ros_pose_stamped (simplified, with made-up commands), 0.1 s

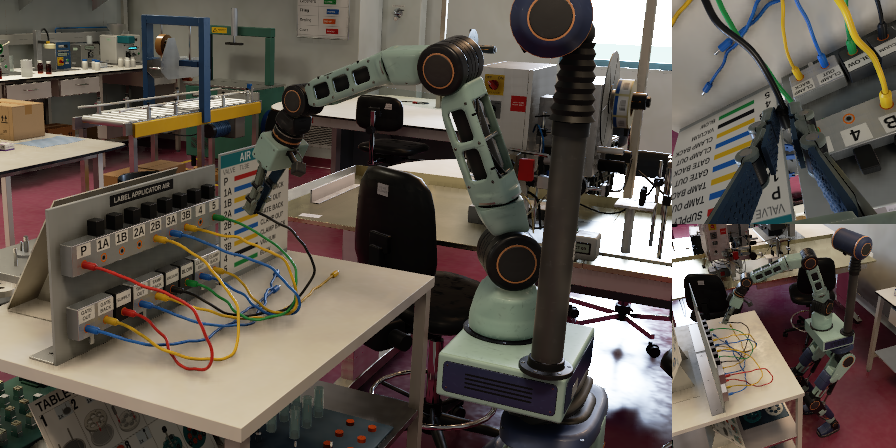R 620 -72 234, 48 -13 -87, 26 97 0, 13. Base. Camera -333 1477 678, 42 -87 -26, -89 -45 3
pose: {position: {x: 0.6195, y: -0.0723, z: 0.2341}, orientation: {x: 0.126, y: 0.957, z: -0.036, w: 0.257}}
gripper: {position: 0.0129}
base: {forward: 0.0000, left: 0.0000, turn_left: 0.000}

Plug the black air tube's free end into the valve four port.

pose: {position: {x: 0.6330, y: -0.0297, z: 0.2257}, orientation: {x: 0.064, y: 0.964, z: -0.020, w: 0.258}}
gripper: {position: 0.0066}
